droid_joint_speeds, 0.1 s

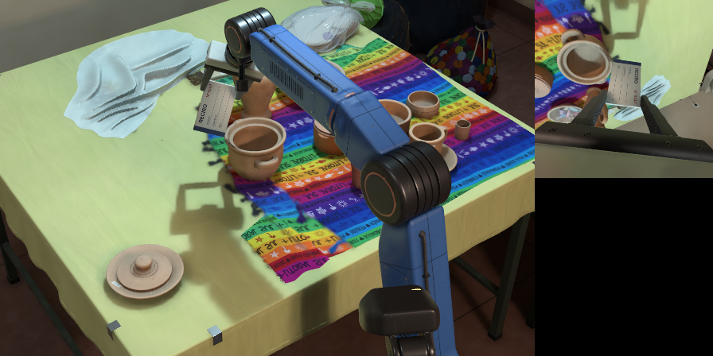R joints 1 9 77 -3 58 39, 1049 -98 256, 57 -6 -82, 53 79 31, 74. Camera -402 765 1326, 65 -44 -62, -57 -82 -1

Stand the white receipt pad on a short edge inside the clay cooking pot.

[0.10, 0.02, -0.06, -0.25, 0.15, -0.61, 0.46]
